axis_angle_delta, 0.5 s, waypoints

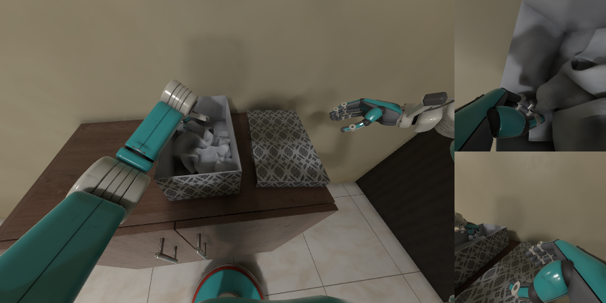R 365 -285 166, 5 82 -57, 100 0 9, 36, tips 10 8 82, 14 53 83, 3 54 83, -8 54 80, -18 55 72. L 511 83 68, 5 27 -96, -100 3 -4, 0, tips 12 -26 83, 13 -38 82, 5 -33 85, -8 -28 80, -18 -30 72. Head -6 50. Camera 128 -11 377, 64 -7 -77, -11 -99 0

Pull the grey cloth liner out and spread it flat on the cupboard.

right position: -0.1 -0.1 0.0; gripper: 3.5; thumb: 0.0 0.0 0.0; index: 0.0 0.0 0.0; middle: 0.0 0.0 0.0; ring: 0.0 0.0 0.0; little: 0.1 0.0 0.0
left position: -3.6 -5.0 16.5; rotation: -0.48 -0.65 -0.59 34.9; thumb: 0.0 -1.9 -0.8; index: 0.0 0.7 -0.3; middle: -0.2 0.9 -0.5; ring: 0.0 0.0 0.0; little: 0.0 0.0 0.0
